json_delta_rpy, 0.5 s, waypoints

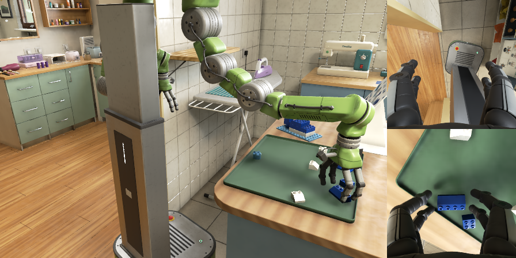R 139 -736 36, 0 0 -100, 50 87 0, 74, tips 18 -45 147, 18 45 147, -18 45 147, -18 -45 147. L 192 199 78, 0 1 -100, 18 -98 0, 126, tips 18 74 147, 18 -74 147, -18 -74 147, -18 74 147. Base. Camera -705 -986 549, 63 68 -38, 73 -69 -1

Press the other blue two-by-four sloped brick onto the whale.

{"right": {"position": {"x": 0.2, "y": 0.3, "z": -8.6}, "rotation": {"roll": -0.1, "pitch": 0.0, "yaw": 0.0}, "grip": 0.50, "thumb": {"thumb_x": 0.0, "thumb_y": 6.6, "thumb_z": 0.0}, "index": {"index_x": 0.0, "index_y": -6.3, "index_z": 0.0}, "middle": {"middle_x": 0.0, "middle_y": -5.8, "middle_z": -0.5}, "ring": {"ring_x": 0.0, "ring_y": 6.3, "ring_z": 0.0}}, "left": {"position": {"x": 0.1, "y": 0.2, "z": -0.1}}, "base": {"forward": -0.1, "left": 0.1, "turn_left": 0.0}}
